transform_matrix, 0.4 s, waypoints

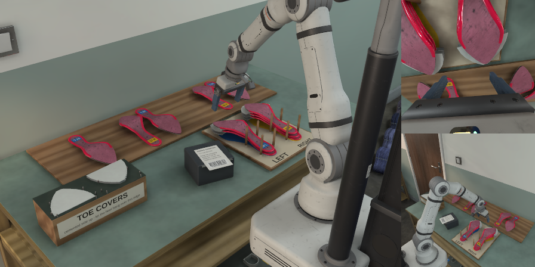R 572 -132 96, 29 -4 -96, 7 100 -2, 98. Base. Camera -419 921 833, 63 -59 -51, -68 -73 1
matrix: -0.956 0.074 0.285 0.572 0.067 0.997 -0.037 -0.132 -0.287 -0.016 -0.958 0.096; gripper: 0.098
base: 0.000 0.000 0.000

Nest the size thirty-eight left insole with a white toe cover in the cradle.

matrix: -0.980 -0.024 0.196 0.663 -0.032 0.999 -0.036 -0.015 -0.195 -0.041 -0.980 0.095
